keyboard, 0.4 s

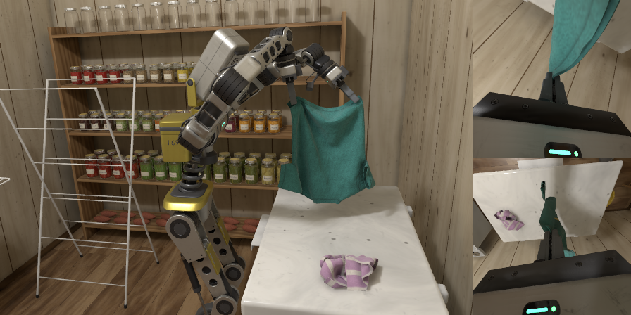R 181 233 1361, 19 98 0, 6 -1 100, 2. L 388 238 1367, 63 71 -31, 17 26 95, 2. Base. Camera 1535, -1 30 95, 100 4 0

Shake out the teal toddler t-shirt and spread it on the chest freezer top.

R> a2 f2 w3 e3 j1 x2 L> d3 f1 s22 k1 e7 l4 x2
